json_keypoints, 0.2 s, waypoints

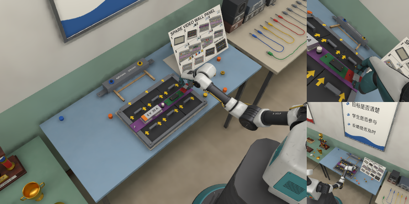R 605 -327 96, 0 0 -100, 99 -16 0, 20, tips 15 29 124, 24 64 126, 7 65 125, -10 42 56, -22 42 51. Base. Camera 202 589 1367, 32 -47 -82, -83 -56 -1
{"arm": {"points": [605.1, -327.0, 216.1, 585.0, -323.4, 96.2, 624.5, -330.0, 96.1], "thumb": [14.9, 29.4, 124.2], "index": [24.1, 64.1, 125.6], "middle": [6.7, 64.9, 125.0], "ring": [-10.3, 42.1, 56.0], "little": [-22.1, 41.7, 51.0]}, "base": [0.0, 0.0, 0.000]}

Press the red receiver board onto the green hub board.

{"arm": {"points": [623.2, -283.0, 216.1, 611.2, -280.6, 96.1, 635.5, -286.2, 96.1], "thumb": [15.8, 39.3, 121.4], "index": [23.1, 57.8, 123.9], "middle": [6.5, 61.7, 123.4], "ring": [-10.1, 42.0, 56.2], "little": [-21.6, 41.3, 51.2]}}
